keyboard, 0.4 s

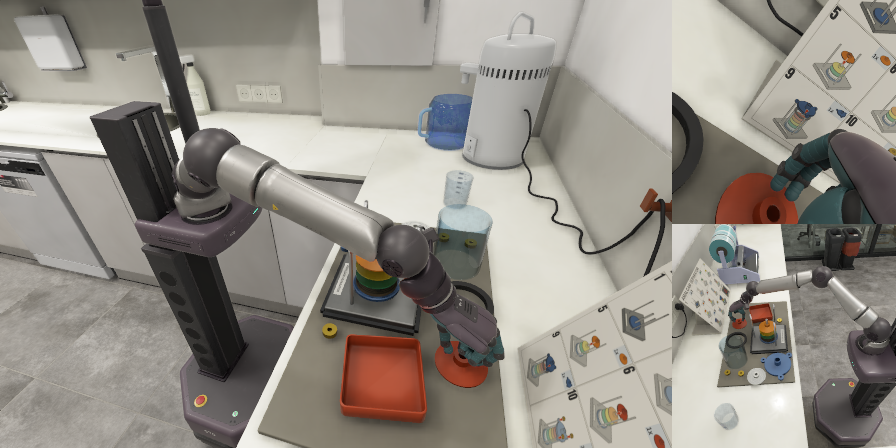R 197 519 347, 2 100 -1, 93 -2 -35, 33, tips 14 22 124, 24 69 125, 6 70 125, -10 43 56, -22 41 52. Base. Camera 567, -3 57 82, 100 5 0

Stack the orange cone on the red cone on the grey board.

> a5 r89 w7 e1 z7 thumb 0 2 0 middle 1 0 0 ring 0 0 6 little 0 0 3
